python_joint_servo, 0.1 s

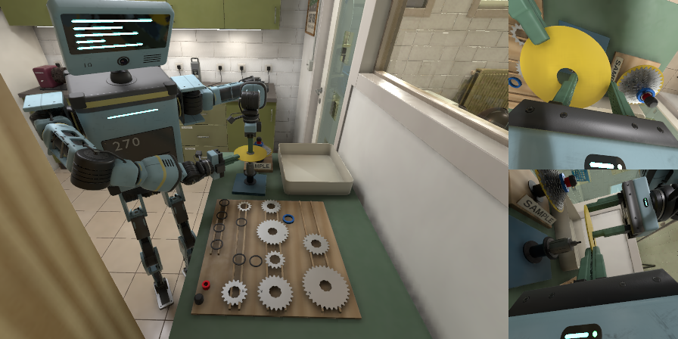R joints 96 -11 -117 91 113 29 65, 294 319 175, -2 100 0, 0 0 100, 1. L joints 88 97 -69 136 -83 95 -85, 257 414 185, 0 1 -100, -83 57 1, 55. Torso joints 506. Base. Camera 1051 -97 688, -69 46 -55, 55 84 1
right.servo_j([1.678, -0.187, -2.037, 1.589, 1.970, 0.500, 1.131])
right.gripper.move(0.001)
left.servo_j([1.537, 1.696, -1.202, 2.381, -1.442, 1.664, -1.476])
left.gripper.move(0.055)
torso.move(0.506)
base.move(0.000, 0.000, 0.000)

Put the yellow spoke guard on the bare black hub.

right.servo_j([1.680, -0.188, -2.038, 1.590, 1.973, 0.501, 1.127])
right.gripper.move(0.000)
left.gripper.move(0.070)
